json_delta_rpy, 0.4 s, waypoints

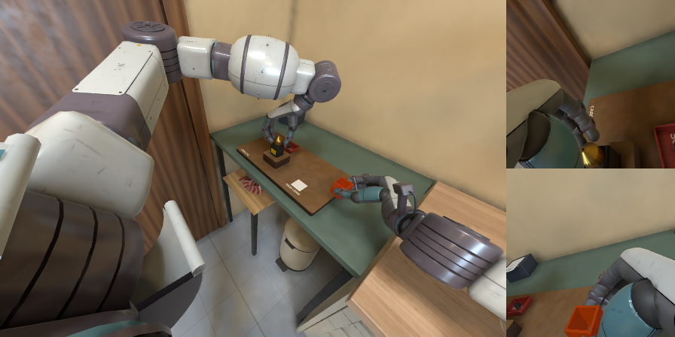R 616 176 94, 1 82 -57, 100 -1 0, 34, tips 22 29 153, 30 83 154, 6 83 155. L 617 469 118, 1 -1 -100, 44 -90 2, 35, tips 21 -30 154, 33 -85 154, 9 -85 155. Base. Camera 193 68 470, 45 60 -66, 80 -60 0

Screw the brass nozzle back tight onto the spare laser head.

{"right": {"position": {"x": -0.9, "y": 0.0, "z": -0.5}, "grip": 0.16, "thumb": {"thumb_x": 3.2, "thumb_y": 30.0, "thumb_z": -8.1}, "index": {"index_x": -0.6, "index_y": -17.8, "index_z": -6.1}, "middle": {"middle_x": -0.2, "middle_y": -11.9, "middle_z": -4.8}}, "left": {"position": {"x": -1.2, "y": 0.6, "z": 0.9}, "rotation": {"roll": 0.6, "pitch": 0.7, "yaw": 11.5}, "thumb": {"thumb_x": 0.0, "thumb_y": 0.2, "thumb_z": 0.0}, "index": {"index_x": -0.2, "index_y": -0.4, "index_z": 0.0}}, "base": {"forward": 0.1, "left": 0.1, "turn_left": 0.0}}
